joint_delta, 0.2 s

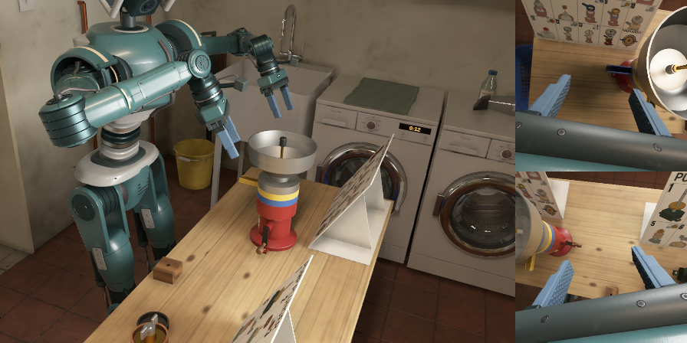R joints 100 59 -81 128 -96 82 49, 427 -180 422, 44 17 -88, 36 -93 0, 80. L joints 68 74 -58 135 -108 84 51, 407 267 361, 46 -6 -89, -13 -99 0, 80. Torso joints 496. Base. Camera 840 -1184 914, -29 84 -46, 93 36 7

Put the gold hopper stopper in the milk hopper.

done
